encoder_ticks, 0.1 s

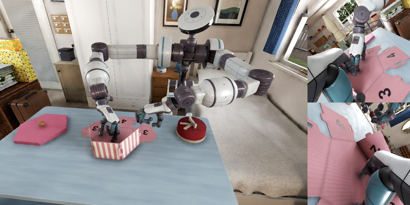R joints -48 103 65 101 100 -29 -52, 759 -464 868, 41 -19 -89, 50 87 4, 43, tips 13 16 151, 21 104 153, 8 55 93. L joints 118 19 -92 90 99 -34 -17, 728 -250 940, 8 -28 -96, -13 95 -29, 30, tips 24 -23 135, 24 -93 136, 8 -54 93. Torso joints 374. Camera 1352 -170 1461, -85 -6 -52, -9 100 2
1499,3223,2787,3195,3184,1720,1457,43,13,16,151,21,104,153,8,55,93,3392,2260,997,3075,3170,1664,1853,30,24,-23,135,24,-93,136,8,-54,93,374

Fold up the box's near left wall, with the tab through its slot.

1485,3230,2785,3182,3209,1728,1434,28,20,22,151,23,103,153,8,54,93,3434,2265,923,3150,2968,1665,2169,30,24,-23,135,24,-93,136,8,-54,93,374
